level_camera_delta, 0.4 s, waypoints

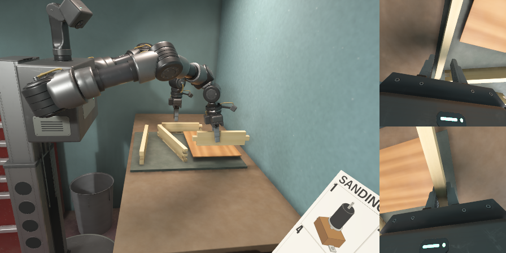R 139 403 1038, 17 99 2, 16 0 -99, 18. L -59 429 1405, 0 100 0, 16 0 -99, 40. Base. Camera 538, 2 32 95, 100 -5 0

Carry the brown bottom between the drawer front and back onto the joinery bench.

R500500500500500500482 L499563500501499500500 B500500500
